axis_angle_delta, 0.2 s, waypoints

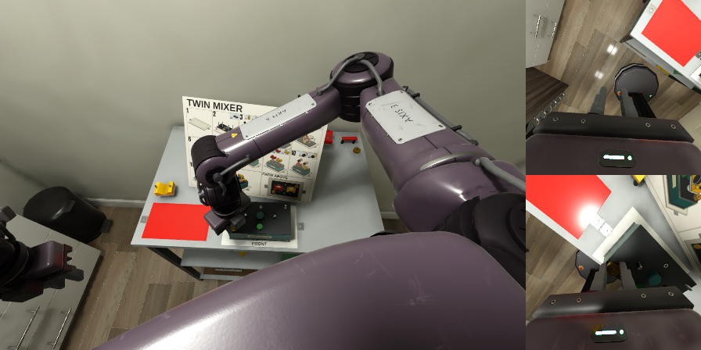R 358 -43 78, 0 0 -100, 34 -94 0, 22. L 341 302 192, 0 0 -100, 1 -100 0, 24. Base. Head -24 57. Camera 118 -27 687, 50 -22 -84, -40 -92 0

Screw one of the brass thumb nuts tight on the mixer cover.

right position: 0.1 0.0 -0.3; rotation: -0.04 0.05 -1.00 1.2; gripper: 1.7
left position: 0.0 0.0 -0.1; rotation: 0.98 0.19 0.04 0.1
base: 0.0 0.0 0.0
